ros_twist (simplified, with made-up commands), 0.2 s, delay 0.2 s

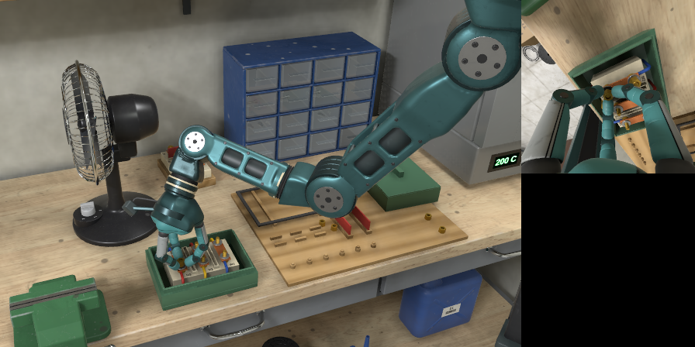R 516 191 76, 0 0 -100, 1 -100 0, 15, tips 0 -16 151, 13 8 151, -13 8 152. Base. Camera -111 836 833, 48 -70 -53, -82 -57 2

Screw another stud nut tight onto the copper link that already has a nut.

twist: {linear: {x: -0.002, y: 0.000, z: 0.003}, angular: {x: 0.04, y: 0.02, z: 0.10}}
gripper: {position: 0.000}
thumb: {thumb_x: 0.000, thumb_y: 0.047, thumb_z: -0.026}
index: {index_x: -0.056, index_y: -0.033, index_z: -0.041}
middle: {middle_x: 0.054, middle_y: -0.034, middle_z: -0.039}
cmd_vel: {linear: {x: 0.000, y: 0.000}, angular: {z: 0.00}}
